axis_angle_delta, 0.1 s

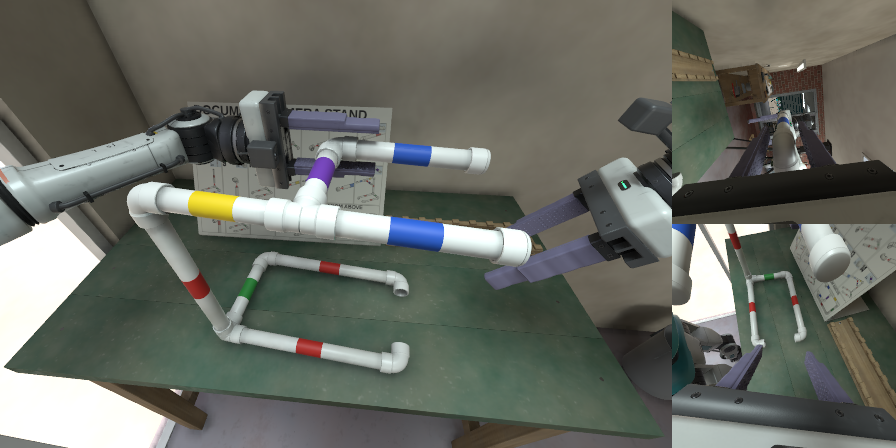R 348 -288 235, 27 48 -84, 78 -61 -10, 78. L 477 -118 354, -31 -95 1, 0 1 100, 54. Base. Head -10 44. Camera 151 -14 535, 71 -12 -69, -17 -98 0

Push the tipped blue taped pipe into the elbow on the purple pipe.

right position: 0.6 1.8 -4.8; rotation: 0.22 -0.43 0.87 5.1
left position: 0.0 0.0 0.0
base: 0.0 0.0 0.0
